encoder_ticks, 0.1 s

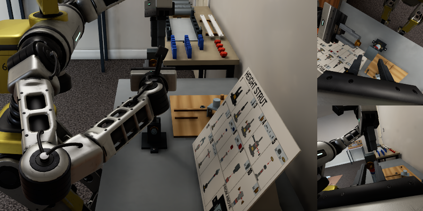R joints 31 68 -38 131 -28 38 -76, 321 -75 291, 1 100 0, 100 -1 0, 23. L joints 111 28 -78 109 -63 86 -77, 336 7 325, -1 -29 -96, -28 92 -28, 46. Torso joints 335. Base. Camera 308 -1038 669, 3 89 -46, 100 -3 0
2405,2827,1621,3534,1735,2485,1183,23,3309,2366,1161,3292,1329,3031,1172,46,335,0,0,2048

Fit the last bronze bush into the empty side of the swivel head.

2407,2827,1621,3534,1734,2485,1185,0,3364,2259,1139,3223,1348,3139,1069,45,334,0,0,2048
